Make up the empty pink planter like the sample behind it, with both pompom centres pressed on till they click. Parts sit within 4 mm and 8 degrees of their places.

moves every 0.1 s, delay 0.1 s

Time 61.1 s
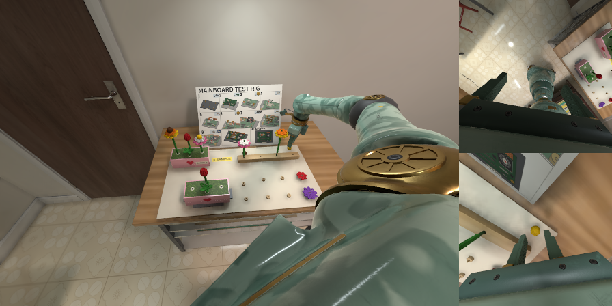C547 R576640401500600500558500582035e587554336 L399541276500600500575500566110e390495204

R499512500
R499515500
R499515499
R500509500
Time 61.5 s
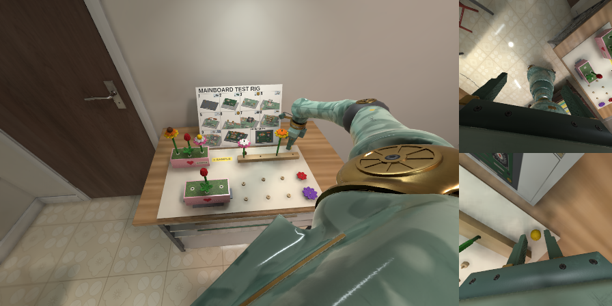C547 R575646401500600500558500582035e583558336 L399541276500600500575500566110e390495204

hold
hold
R500499499500499500465
hold
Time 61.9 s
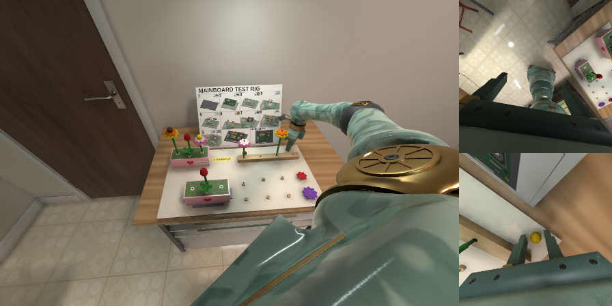C547 R575646401500600500557500582021e583559337 L399541276500600500575500566110e390495204

hold
hold
R500498500
R500491500500501500500
R500480500
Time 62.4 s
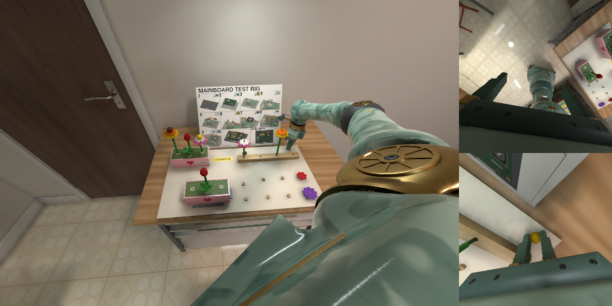C547 R575646401500600500557500582020e583558337 L399541276500600500575500566110e390495204

R498464501501502500500
R494452503500503500500
R487450506500503500500
R478452508500503500500
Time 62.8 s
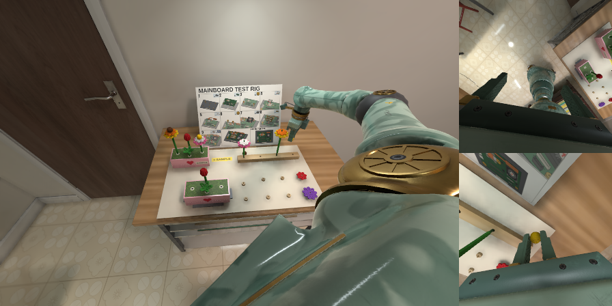C547 R572626403500600501560499580020e589549335 L399541276500600500575500566110e389495205

R468458506500503499500e493488507
R460466502500503499500
R453473496500503500500
R450479491500503500500
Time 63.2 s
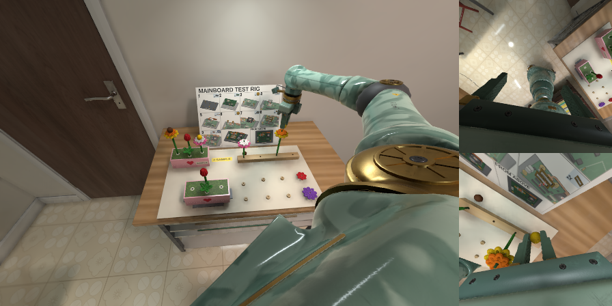C547 R556611403501600501564498577020e586546338 L399541276500600500575500566110e389496205

R450484486
R450488482499502499500
R451491478500503499500
R452494475500503500500
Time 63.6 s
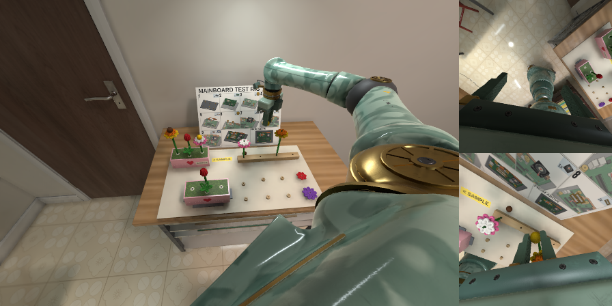C547 R534605396503600502567497574020e581546341 L399541276500600500575500566110e390496204

R453497473500503500500
R456501473500503500500
R465506477500503500500
R477510484
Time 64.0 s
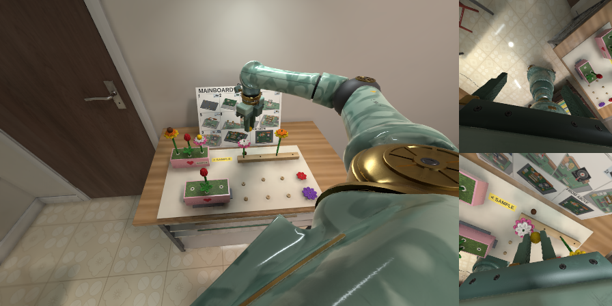C547 R516606385504600502570496571020e574547343 L399541276500600500575500566110e390496205

R490512492
R498512497
R501508499
R500503500
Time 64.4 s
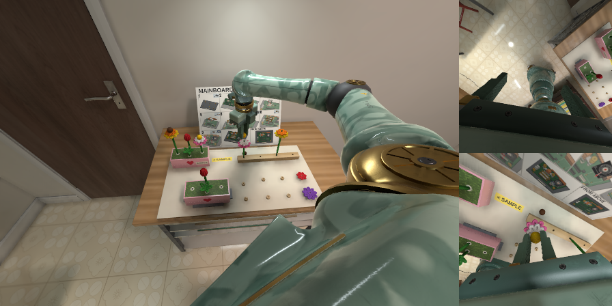C547 R513610382504600501570496571020e573549344 L399541276500600500575500566110e389496204

hold
hold
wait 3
R501501499499501500500
R502503498
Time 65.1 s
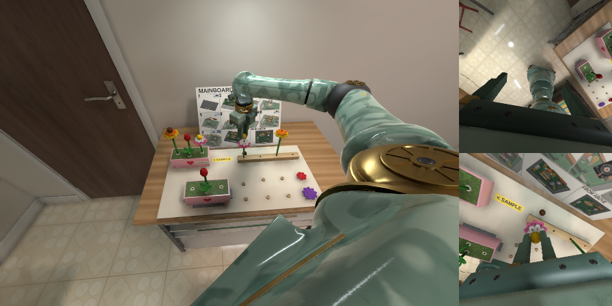C547 R513611383503600501571497571020e573549344 L399541276500600500575500566110e390496205

R503504497498500500500
R503504496
R502504498
R501504499
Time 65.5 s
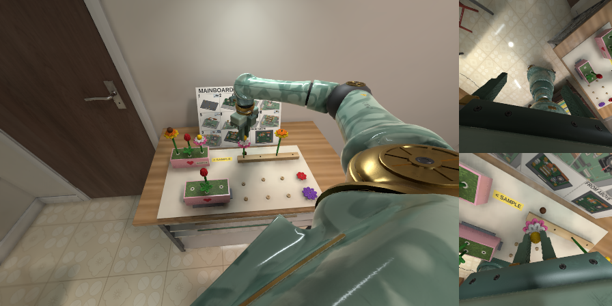C547 R514613381504600499571498571020e573550343 L399541276500600500575500566110e389496204

R500505499
R501505499
R502504499
R501504499
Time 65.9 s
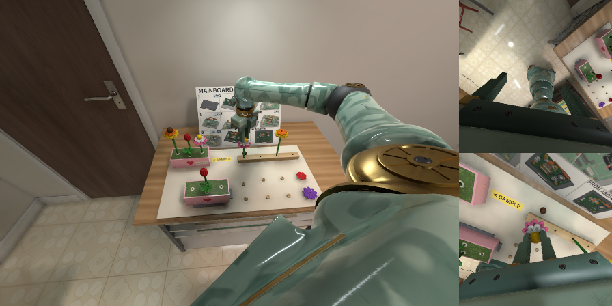C547 R514615381504600499571498571020e573550343 L399541276500600500575500566110e390496204

R500505499
R500505500
R501507500
R502509500
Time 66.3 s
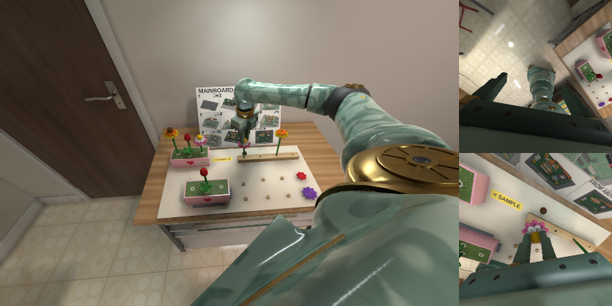C546 R514616382503600499571498571020e573551344 L399541276500600501575499566110e390496205

R502511500
R502511500
hold
hold
R502500500
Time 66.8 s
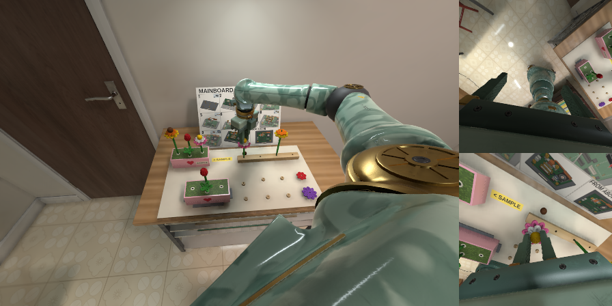C546 R514616382503600500571498571020e573551344 L399541276500600501575499566110e390496205

R501488499
R497469496
R493455489e502480502
R486458476500500501500
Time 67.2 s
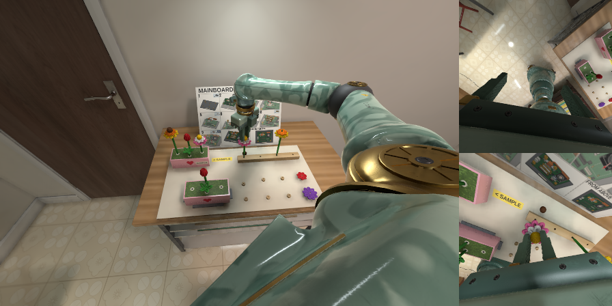C547 R513607380503600499571498571020e574546343 L399541276500600500575500566110e389495204

R480468465
R477478458
R476483455499500501500
R475487453
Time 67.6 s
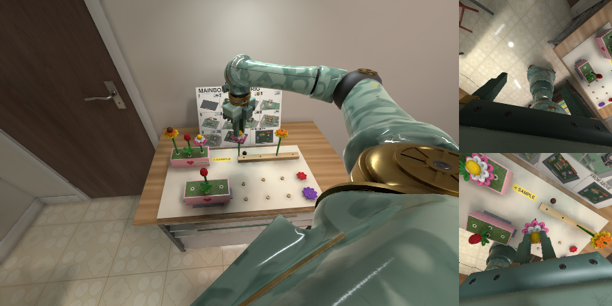C547 R506595367502600500571498571020e574542344 L399541276500600500575500566110e390495204

R474490452500500501500
R474495452500500501500
R475500454
R481507464499500501500
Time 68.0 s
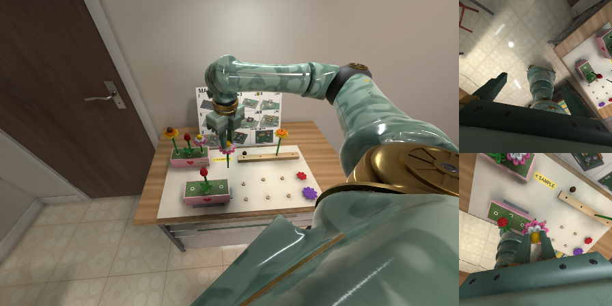C547 R495591347501600501571499571020e568541346 L399541276500600500575500566110e390495205

R488513476
R495515488
R499513497
R500508500
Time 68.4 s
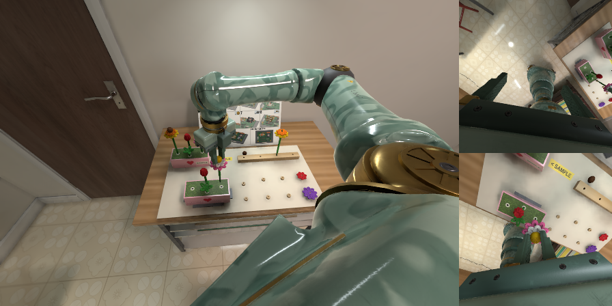C547 R490596335500600500571500571020e561543348 L399541276500600500575500566110e390495204

R500504499
hold
hold
hold
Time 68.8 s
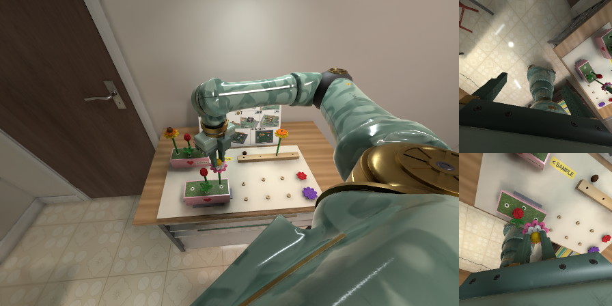C547 R490598335500600500571500571020e561544347 L399541276500600500575500566110e390495204

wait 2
R501500500501500500509
R502502498
R503504497500500500509
R503504497500500500509
R502504497500500500509
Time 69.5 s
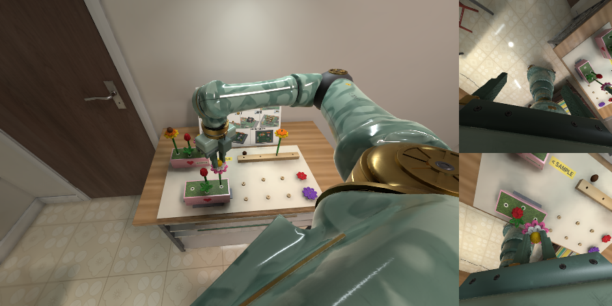C547 R490599335500600500571500571021e562545347 L399541276500600500575500566110e390495204

R501505498500500500509
R501505499500500500509
R500505500
R500505500500500501509
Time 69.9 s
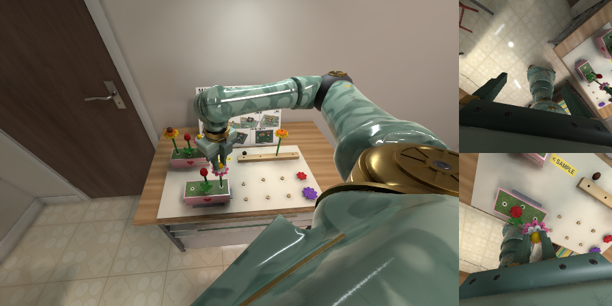C547 R491602334500600500571500571021e562546347 L399541276500600500575500566110e390495204

R500505500
R501505500
R500505500
R500505500
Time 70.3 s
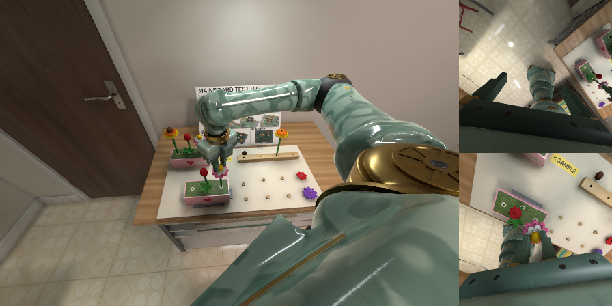C547 R491604334499600500571500571021e563547347 L399541276500600500575500566110e390495204

R500505499
R500505499
R500506499500500501500
R500506500
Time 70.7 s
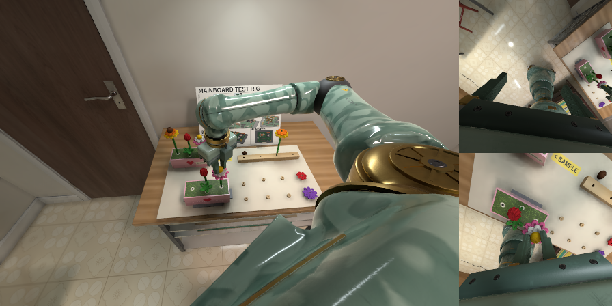C547 R490607334499600500571500571021e563549347 L399541276500600500575500566110e390495204

R500505500
R500505499
R500505499
hold
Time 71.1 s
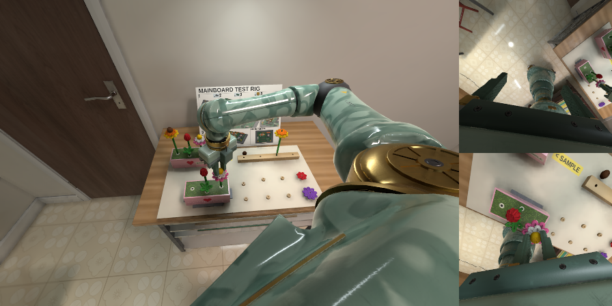C547 R490609334499600500571501571021e563550346 L399541276500600500575500566110e390495204

R500501500
hold
hold
R500499499500500500513
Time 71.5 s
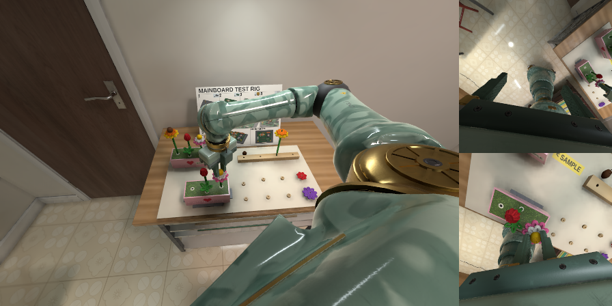C547 R490610334499600500571501571021e563550346 L399541276500600500575500566110e390495204

hold
hold
hold
hold
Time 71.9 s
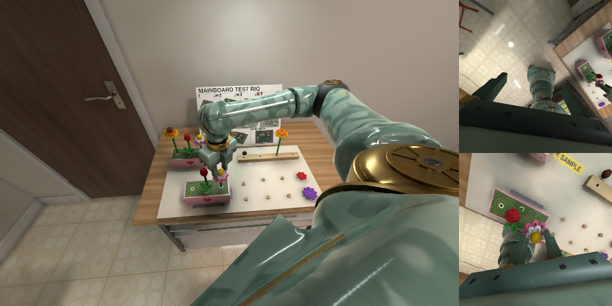C547 R490610334499600500571501571034e563550347 L399541276500600500575500566110e390495204

R501490500500501500500
R501477502500503500500
R507477514500506500500
R515486531500510500500
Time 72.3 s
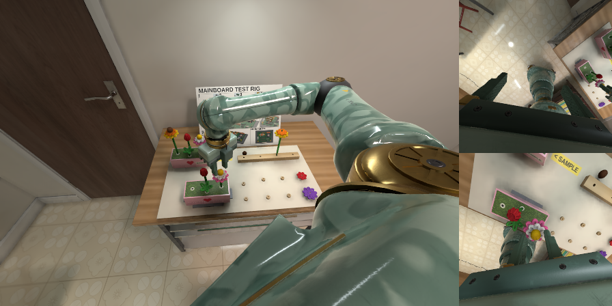C547 R491604335498600500573501568034e565546347 L399541276500600500575500566110e390495205

R521499542499513500500
R522510545499514500500
R522517544500513500500
R521520543501513499500
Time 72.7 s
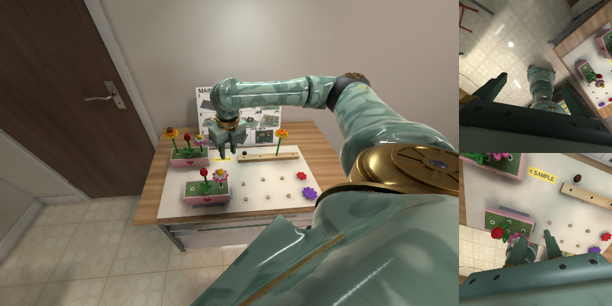C547 R499605353498600499585502553034e573546344 L399541276500600500575500566110e389495204

R521523542501513499500
R521525542501513500500
R520527541501513500500
R519528540501513499500
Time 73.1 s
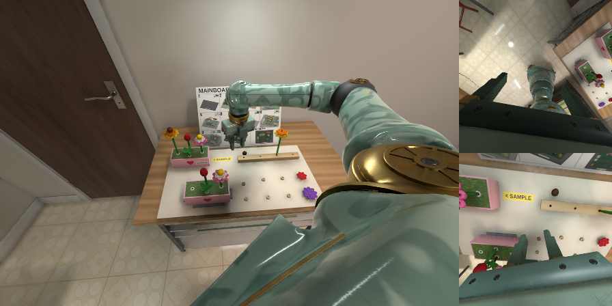C547 R508615372499600499594501535034e574549343 L399541276500600500575500566110e390495204

R518531537501513499500
R517535535501513500500
R513534526501512500500
R508530516502510500500
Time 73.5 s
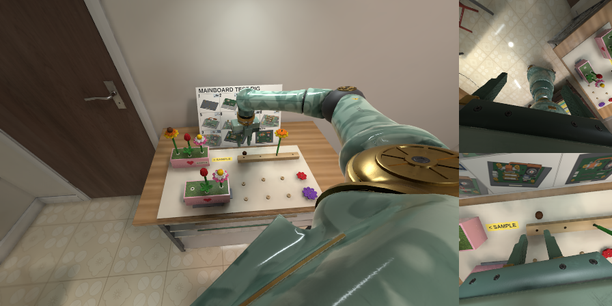C547 R515627387500600499598501518034e571554344 L399541276500600500575500566110e390495204

R503523507502506500500
R500516501
R499510499
R499505499
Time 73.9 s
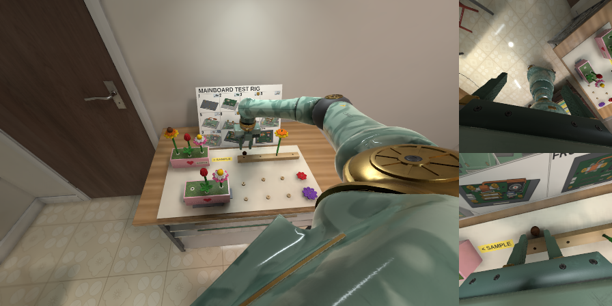C547 R517639391500600500600500508034e567559344 L399541276500600500575500566110e390495204

R500502500
hold
hold
R500506498
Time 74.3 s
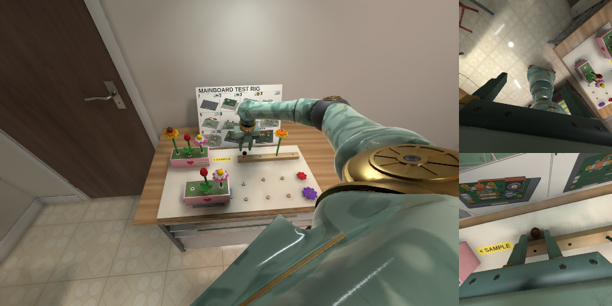C547 R517640391500600500600500508034e566559343 L399541276500600500575500566110e390495204

R500513497
R500515498
R500512499
R500507499
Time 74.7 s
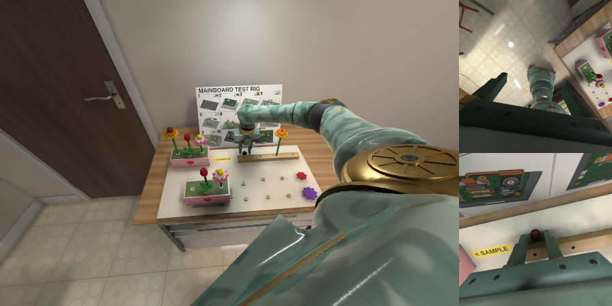C547 R517644390500600500600500508034e565561343 L399541276500600500575500566110e390495204

hold
R500500500
R500500500500500500466
hold
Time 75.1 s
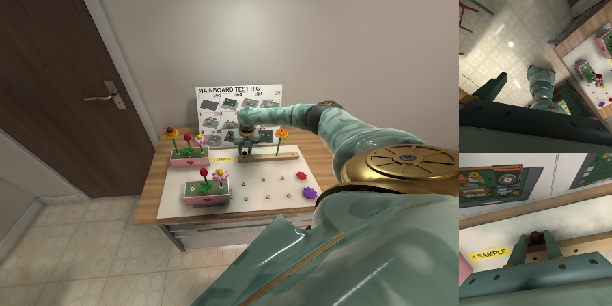C547 R517646390500600500600500508034e565562343 L399541276500600500575500566110e390495204

hold
hold
R501497500
R501490500
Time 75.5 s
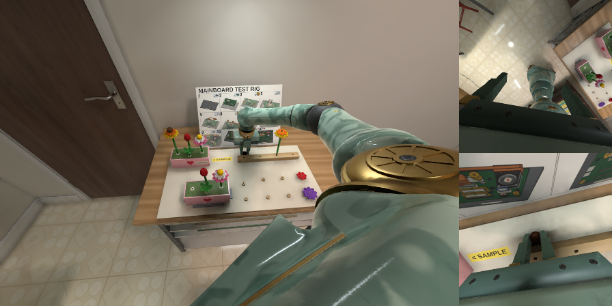C547 R517646390500600500600500508020e565562343 L399541276500600500575500566110e390495204

R502480499
R508468498
R515458498499500499500
R522454498
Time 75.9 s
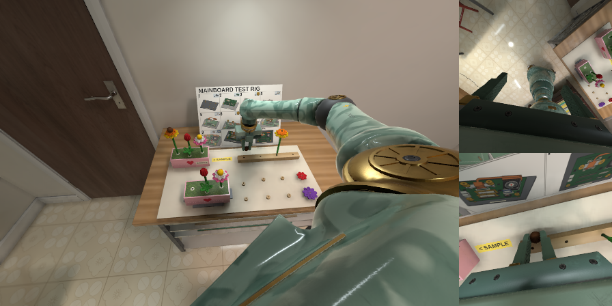C547 R520633390500600501600500509020e572556343 L399541276500600500575500566110e390495204

R526455497498500499500
R529457497
R531459497499500499500
R533460497499500498500
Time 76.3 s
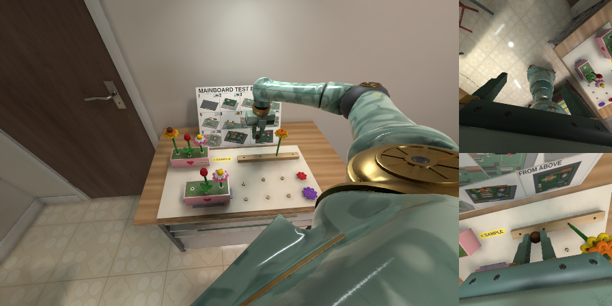C547 R533614389501600500600499509020e583547339 L399541276500600500575500566110e390495204

R534460497
R536462497
R536466497499500499500
R531479497
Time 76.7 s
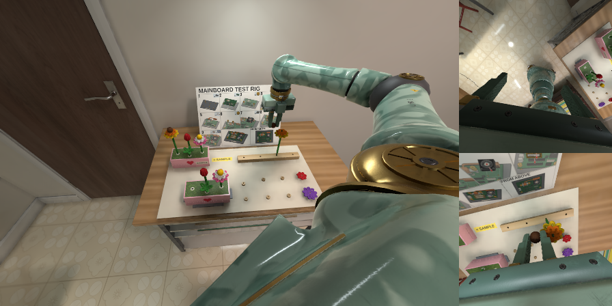C547 R548598388503600499600497509020e593541333 L399541276500600500575500566110e389495205

R523494498499500499500
R513505499
R504509499
R500507500
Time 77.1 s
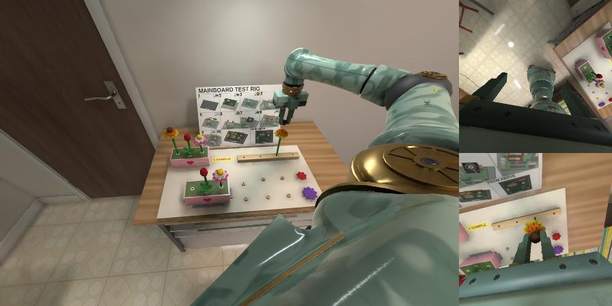C547 R554598388504600498600497509020e596540330 L399541276500600500575500566110e389495204

R500504500
hold
R500500499
hold
hold
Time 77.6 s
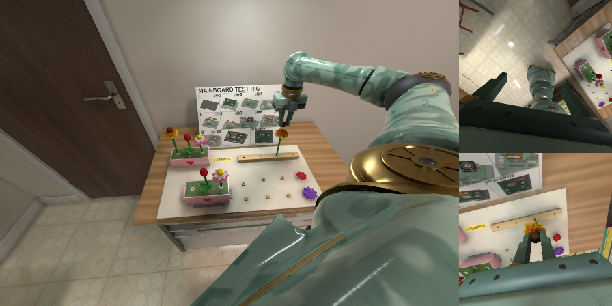C547 R554599388504600498600497509020e596540331 L399541276500600500575500566110e390495204

hold
R500500499
R499502497
R499503496
R499503496499500499500
R498503496
